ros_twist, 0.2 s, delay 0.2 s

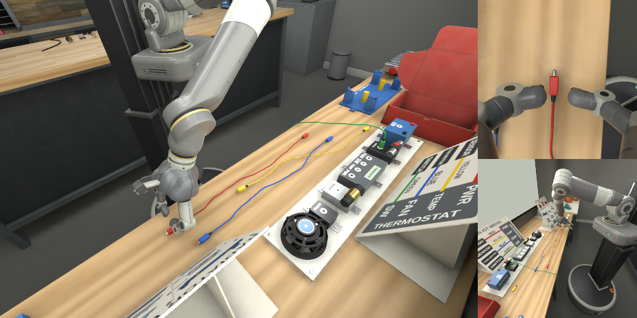R 254 -486 870, -26 -32 -91, -85 52 6, 22, tips 0 -24 158, 30 124 158, 0 21 160, -30 124 157. Base. Camera 544 -732 1356, -25 70 -67, 95 29 -5

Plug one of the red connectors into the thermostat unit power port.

twist: {linear: {x: 0.000, y: 0.000, z: 0.000}, angular: {x: 0.00, y: 0.00, z: 0.00}}
gripper: {position: 0.022}
thumb: {thumb_x: 0.000, thumb_y: 0.000, thumb_z: 0.000}
index: {index_x: 0.000, index_y: 0.000, index_z: 0.000}
middle: {middle_x: 0.000, middle_y: 0.000, middle_z: 0.000}
ring: {ring_x: 0.000, ring_y: 0.000, ring_z: 0.000}
cmd_vel: {linear: {x: 0.000, y: 0.000}, angular: {z: 0.00}}
